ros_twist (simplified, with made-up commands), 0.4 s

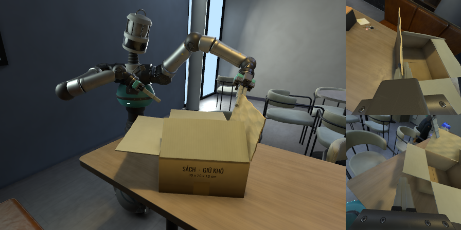R 258 180 179, 5 82 -57, 98 8 21, 0. L 417 525 222, 74 -28 -61, -6 -93 35, 4. Camera 1171 307 432, -94 -5 -34, -7 100 3

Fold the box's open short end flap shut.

right_twist: {linear: {x: 0.029, y: 0.058, z: -0.145}, angular: {x: 0.00, y: 0.00, z: -0.02}}
right_gripper: {position: 0.000}
left_twist: {linear: {x: 0.000, y: 0.000, z: 0.000}, angular: {x: 0.00, y: 0.00, z: 0.00}}
left_gripper: {position: 0.000}
